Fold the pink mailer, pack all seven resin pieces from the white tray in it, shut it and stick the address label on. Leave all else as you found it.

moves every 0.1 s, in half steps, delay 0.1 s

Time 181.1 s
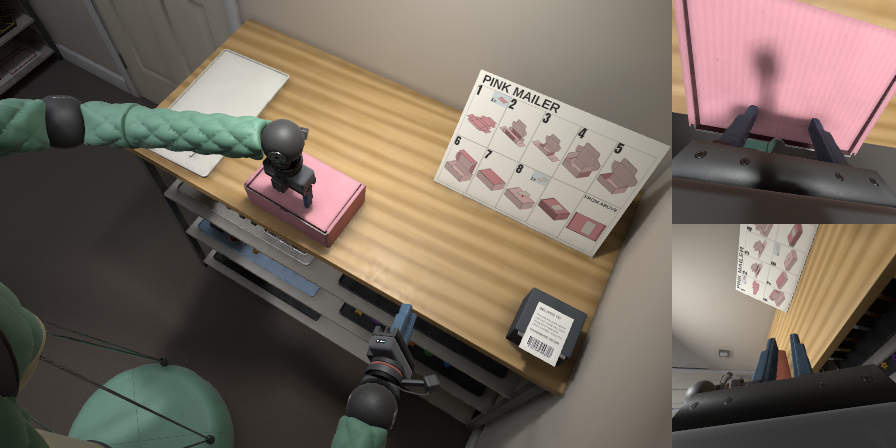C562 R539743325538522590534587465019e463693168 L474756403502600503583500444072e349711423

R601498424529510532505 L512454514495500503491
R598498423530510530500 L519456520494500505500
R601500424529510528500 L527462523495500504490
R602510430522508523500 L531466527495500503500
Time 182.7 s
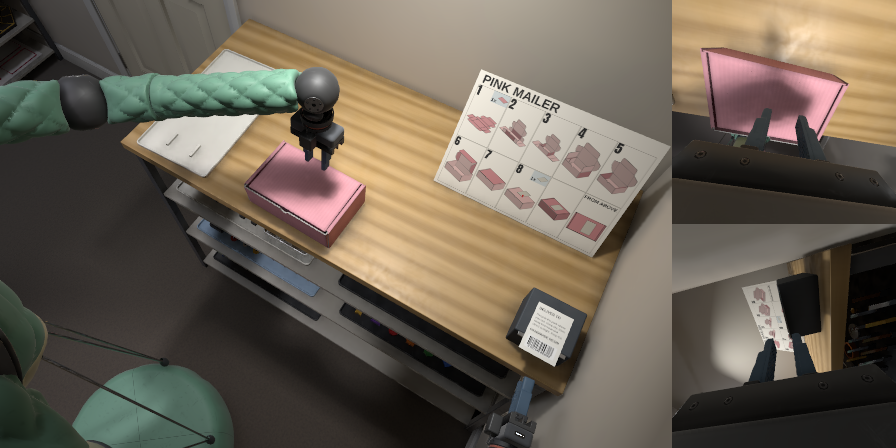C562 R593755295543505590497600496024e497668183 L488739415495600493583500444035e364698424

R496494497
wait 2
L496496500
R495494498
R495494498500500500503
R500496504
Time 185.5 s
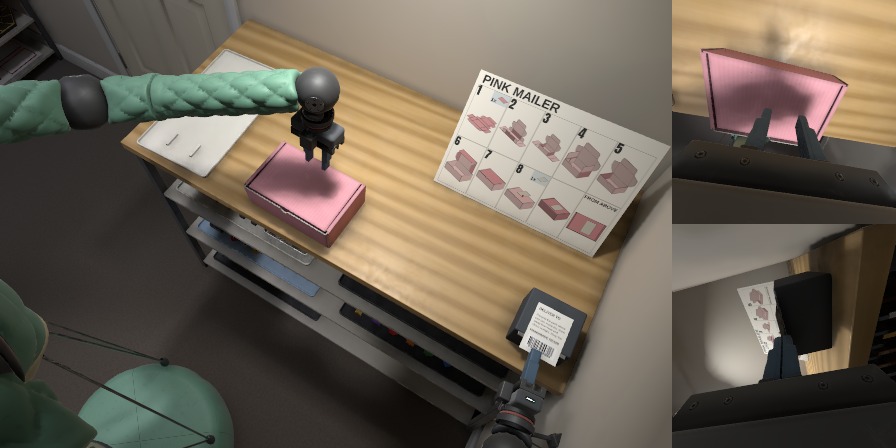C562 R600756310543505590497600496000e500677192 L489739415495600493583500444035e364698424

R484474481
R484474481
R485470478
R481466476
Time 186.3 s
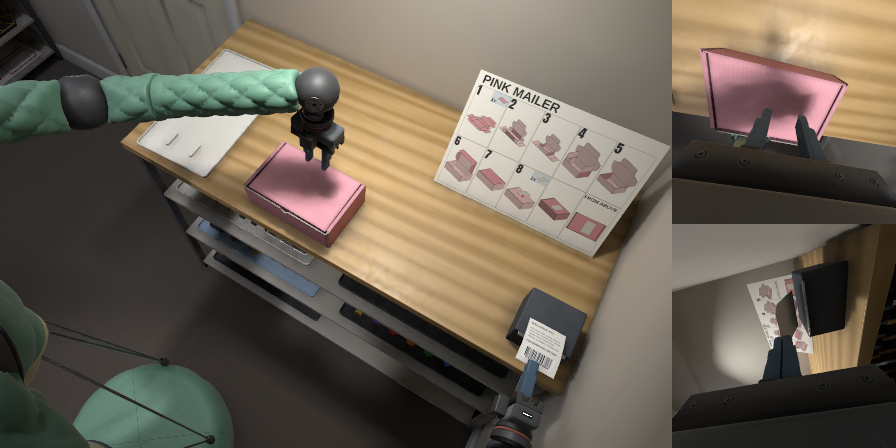C562 R593744302543505590497600495000e499662183 L488739415495600493583500444035e364698424

R421482557500500500500
R407490579
R401494589
R399496589500502500500
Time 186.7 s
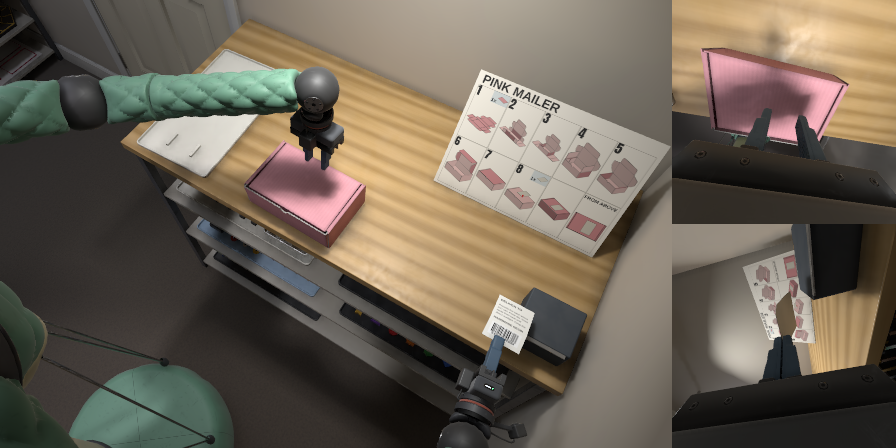C562 R574742317543506590497600495000e489673177 L488739415495600493583500444035e364698424

R400496591
R401496589
R407496583e439614539
R413498578e430616548
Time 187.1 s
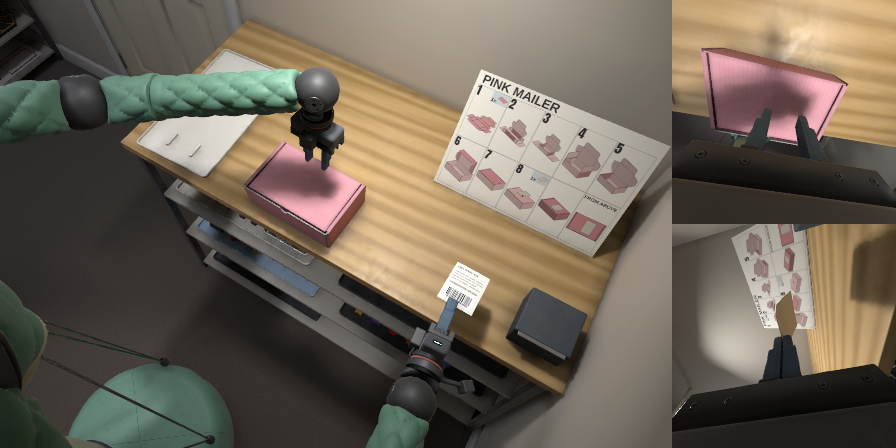C562 R556742334545506589497600495000e475694179 L488739415495600493583500444035e364698424

R420498573498500501500e417622558
R424498568
R422496569500500500500
R418494574e409602587
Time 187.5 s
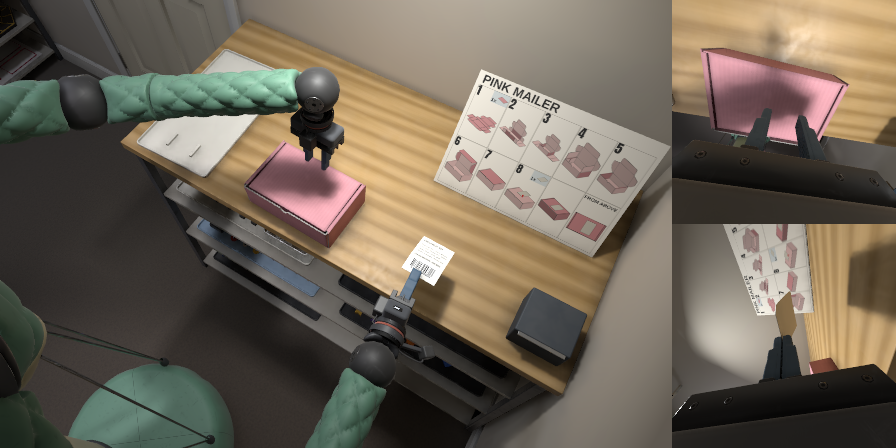C562 R540742350545507589496600494000e454722190 L488739415495600493583500444035e364698424

R409496582e405596598
R402496590500502500500e398592610
R403498588e395580614
R400498587e396566611
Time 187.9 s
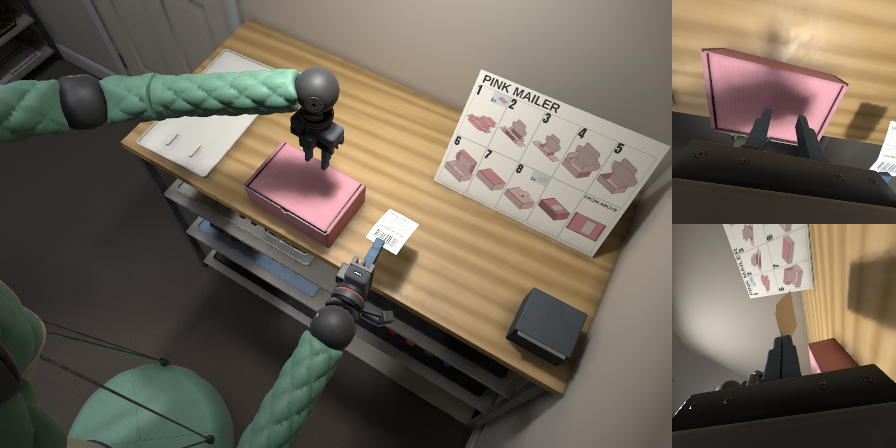C562 R521742368546507589496600494000e430744210 L488739415495600493583500444035e365698424

R397498586e399552607
R396500580e400540600
R390504576e398530592
R392504571e402520586
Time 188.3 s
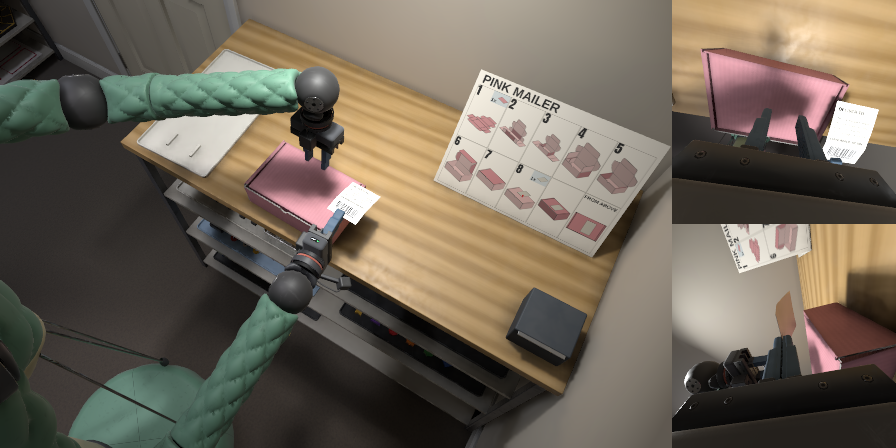C562 R496743388546507589496600494000e400757236 L488739415495600493583500444035e365698424

R399502567e409510578
R421502552e431504563
R444502536e455502544
R470500517e482502527
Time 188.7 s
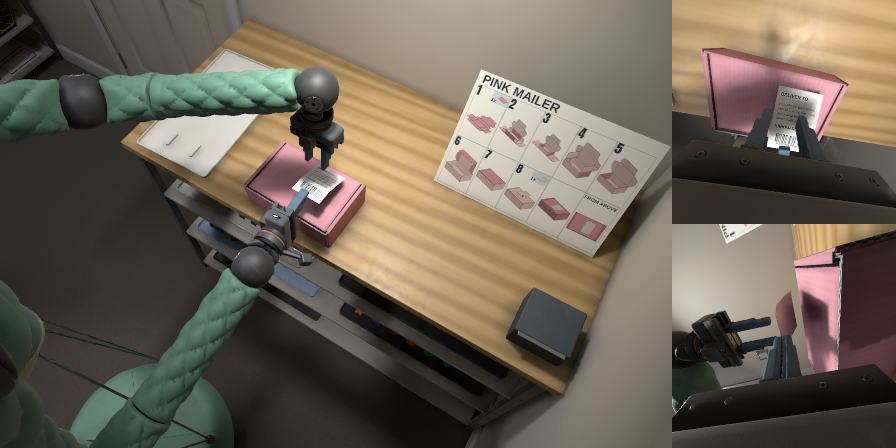C562 R480743399546506589496600495000e385758246 L488739415495600493583500444035e365697424

Re500502513
hold
hold
R497504499496500502500 L498504501
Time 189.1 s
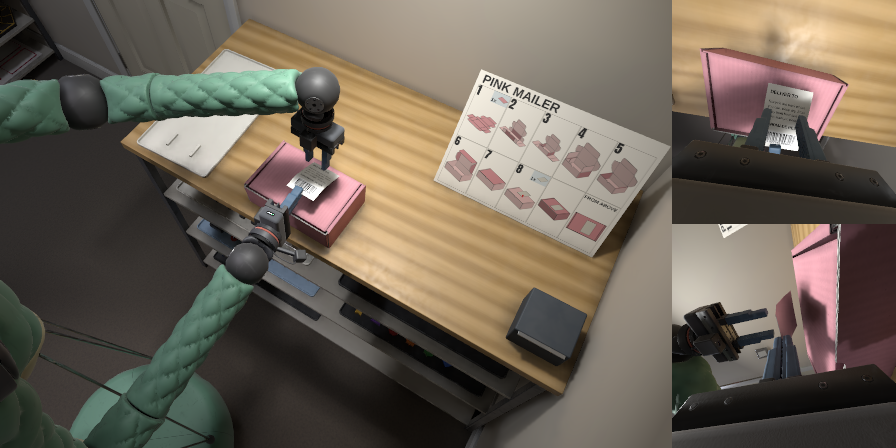C562 R479744400546507589496600495000e382758248 L489739415495600493583500444035e365697424

R496510500495500504500 L498514505
R496516500494500505500 L502530508
R497522499493500504500 L505546511
R499518498495500503500 L505554511
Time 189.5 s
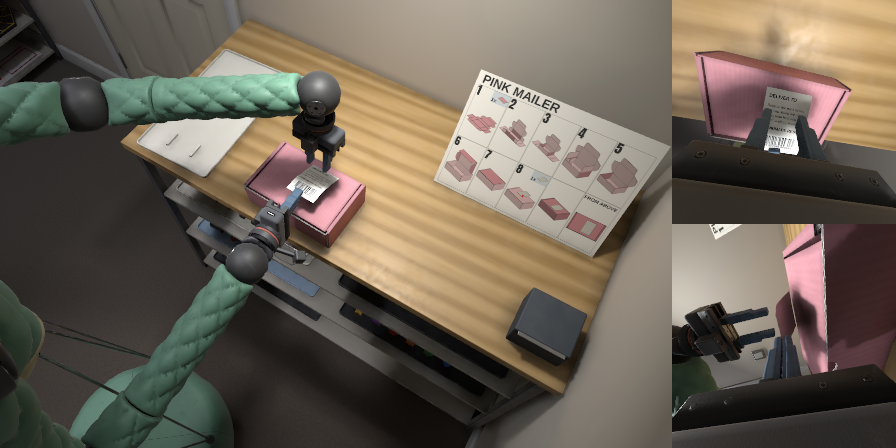C562 R478747400545511588493599491000e380758249 L489744416495600493583500444035e365698423

R499512498496500502500 L504548509
L501538506
R497500499498500501500 L496528502
L496518500
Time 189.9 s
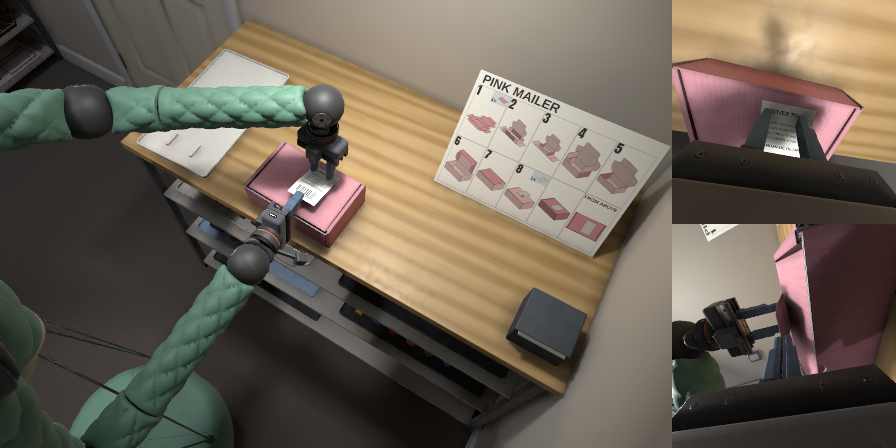C562 R478750400545514588492599488000e379758250 L491754418495600493583500444035e367701420

R497496499500500500520 L497508499
L498506501
hold
R497498499
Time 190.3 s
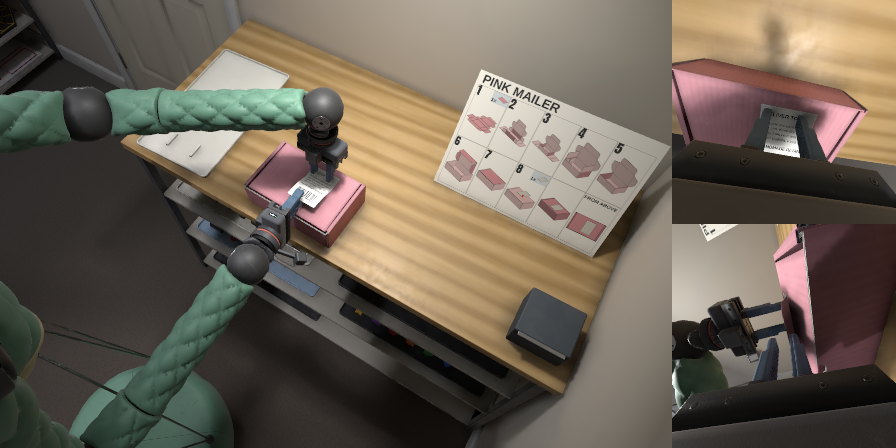C562 R478749400545514588492599488020e379758250 L490755418495600493583500444035e366701419

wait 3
L497506499
hold
R498498501
hold
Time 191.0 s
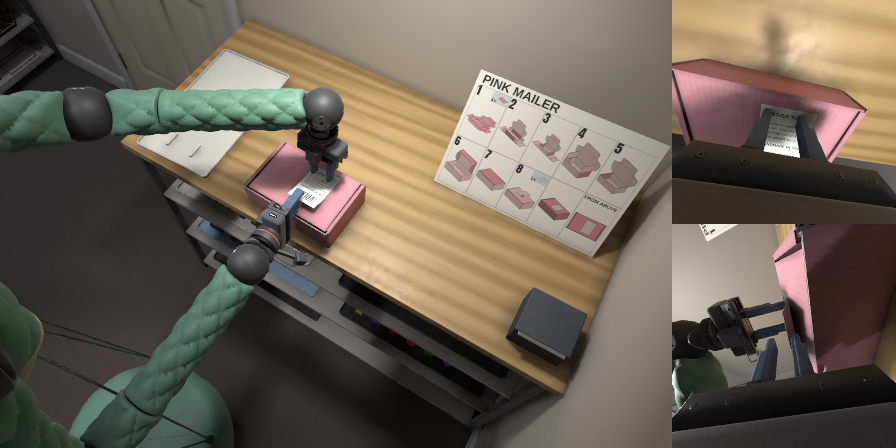C562 R478750400545514588492599488020e379758250 L490755418495600493583500444035e367701419

hold
hold
R496496495
R493496490
R489496481
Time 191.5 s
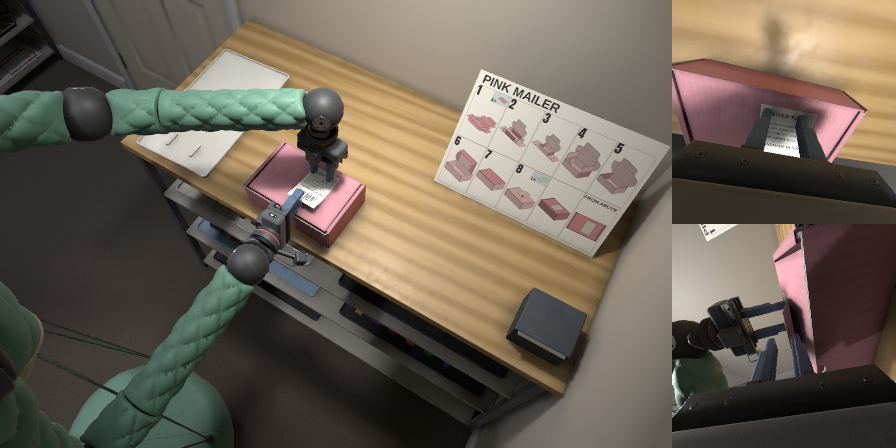C562 R478750400545514588492599488020e379758250 L490755418495600493583500444035e367701419

R485492474
R481490467
R482490458500500500508
R489486445
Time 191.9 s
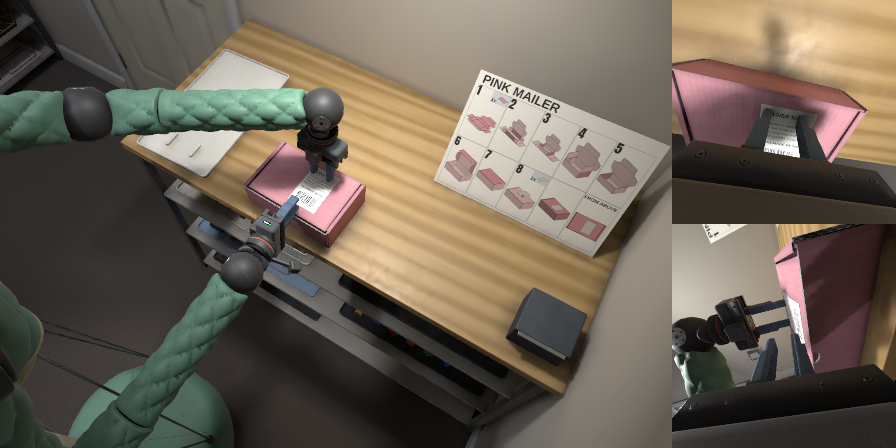C562 R475748392545514588492599488020e376756243 L490755418495600493583500444035e367701419

R505482437502500499520
R526476430 L497502499
R541472424500500500512 L497498499
R550470420 L492490493e500494504
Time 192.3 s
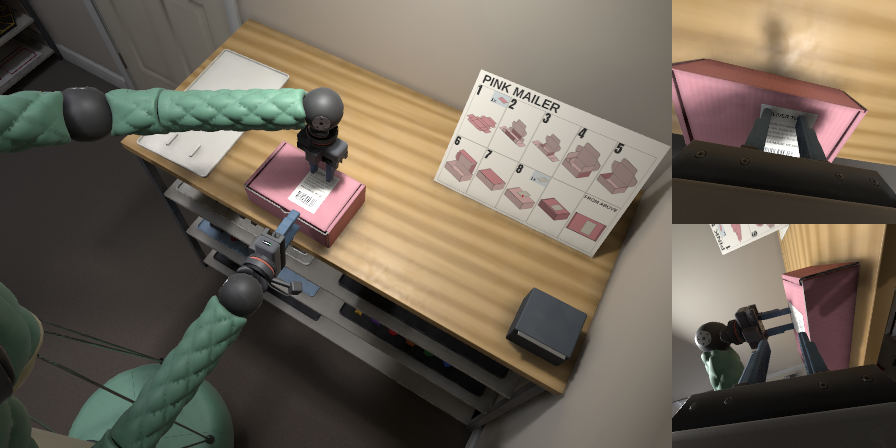C562 R478745380545514588492599489050e378754232 L490755418495600493583500444035e367701419

R552470419500500500508 L485482483
R546470426e567480427 L479484475
R539472439e560480440 L477496471
R523482460e539488465 L483506479
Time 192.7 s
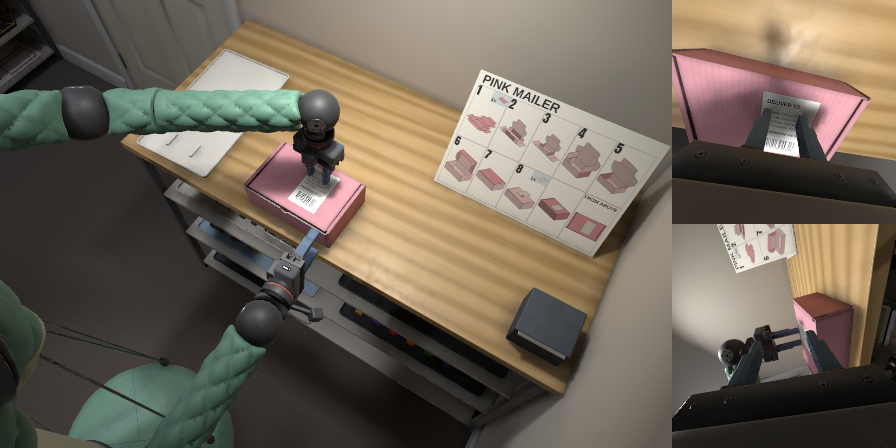C562 R489739364545514588492599488060e390750215 L488754414495600493583500444035e364702420

R512490479e522494487 L490512489
R504496494e512500501 L494510496
Re508502507 L496500497
L492490493
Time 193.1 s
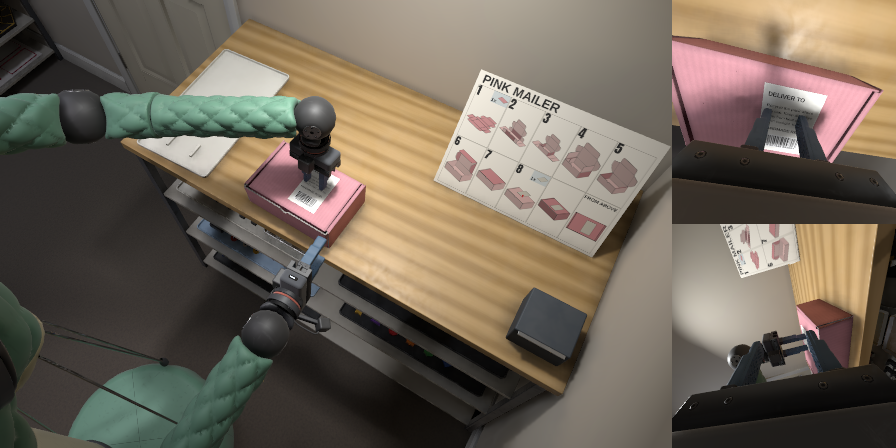C562 R492738359545514588492599488060e395747209 L486756412496600493583500444035e362704420

L488484484
L481486476
L477494471
L481506478
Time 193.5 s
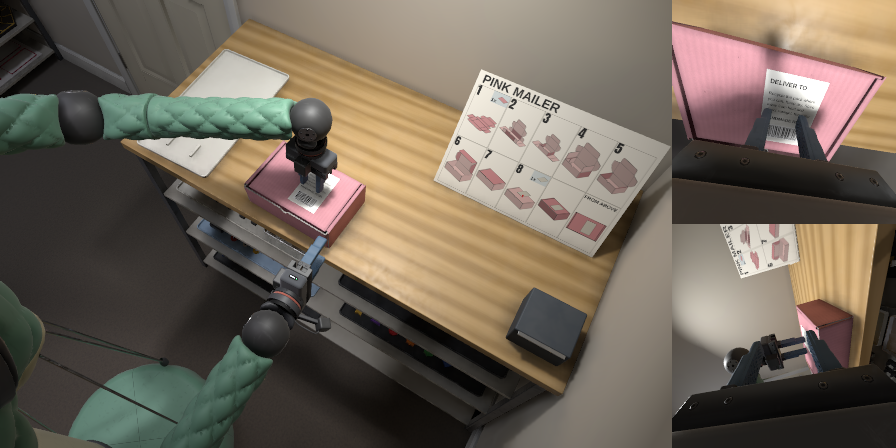C562 R492738360545514588492599488060e394747209 L484754408496600493583500444035e361705420

L489512487
L496510495
L496502497
L495492494
